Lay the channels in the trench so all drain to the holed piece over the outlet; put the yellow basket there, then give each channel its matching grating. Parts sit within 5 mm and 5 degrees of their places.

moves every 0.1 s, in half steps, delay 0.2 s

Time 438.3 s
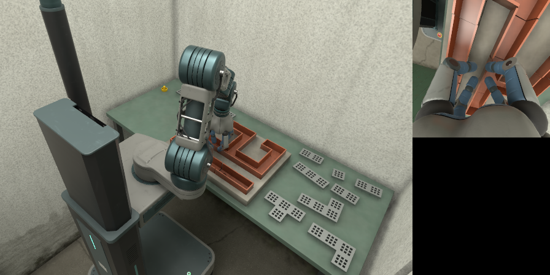C541 R521690464499600501588501547023t500478655i520500655m500520655r481500655e504580412

R444500608503472501500t500515492i478500487m500477487r522500486
R445500610503472501500t500494503i507500504m500507504r493500504
R445500610504472502500m500507504r492500504e495526584
R445500610504472502500t500491504i510500505m500509504r490500505
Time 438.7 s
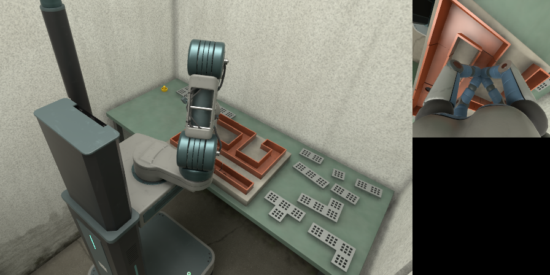C541 R509690487498600502577500564005t500488652i509500651m500511651r491500651e506583430

R446500607503470501500t500503499i495500498m500495498r505500498
R445500610503470501500t500512494i482500490m500482490r518500490
R445500610503472501500t500516492i476500486m500476486r524500486
R444500608504472499500t500494504i510500505m500509505r489500505
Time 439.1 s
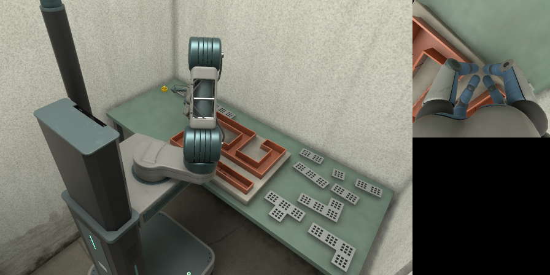C541 R497690511497600502561500579014t500482655i514500654m500515654r487500654e503589450

R445500610504472499500t500493504i508500504m500506503r492500504
R445500610506472501500t500493504i511500505m500510504r488500505e476544587
R447500609504472502500i506500503
R446500607503472501500m500504502r496500502
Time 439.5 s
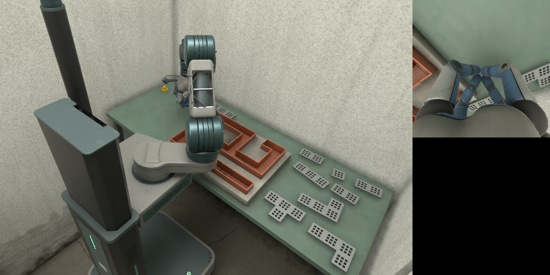C541 R485690534496600503544499590016t500481656i516500655m500516655r484500655e499597469

R445502610504472499500m500501501
R445502610504472499500
R446500607504472499500
R444500608504472499500
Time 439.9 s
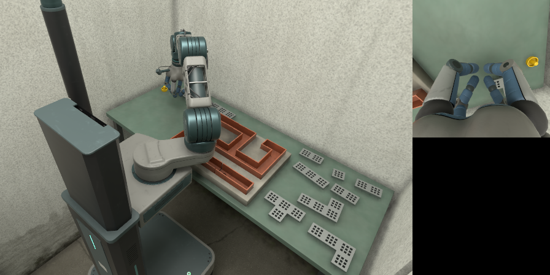C541 R473690557495600504524498597023t500480657i520500657m500521657r479500658e492607490

R444504608506474501500
R449522598506474501500
R458538582504478499500
R473538554504484499500e468554547
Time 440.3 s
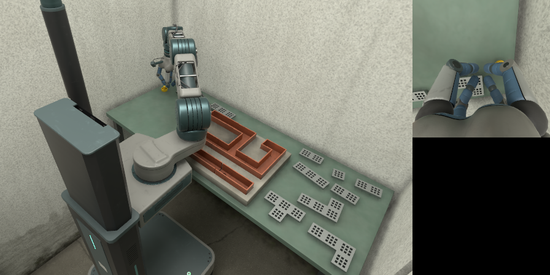C541 R462691580493600505504496600023t500480657i520500657m500521657r479500658e482618510

R485528529
R498514511503498501500
hold
hold
